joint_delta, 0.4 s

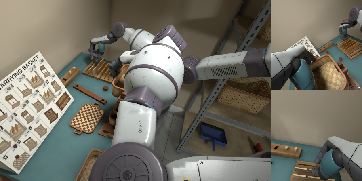R joints 56 19 7 54 28 -63 2, 914 -443 84, 8 33 -94, 97 -25 -1, 2, tips 21 42 153, 24 75 155, 9 54 93. L joints 92 20 -85 114 43 -93 88, 610 -129 284, 1 -2 -100, -100 5 -1, 119, tips 23 24 147, 30 -117 154, 6 -115 154. Torso joints 541. Base. Camera 487 456 795, 10 -71 -69, -95 -28 15

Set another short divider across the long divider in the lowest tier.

R500500500500500500500501t500500500i500500500m500500499 L468501472490458525509486t498495501i501501500m500513499 B500500500
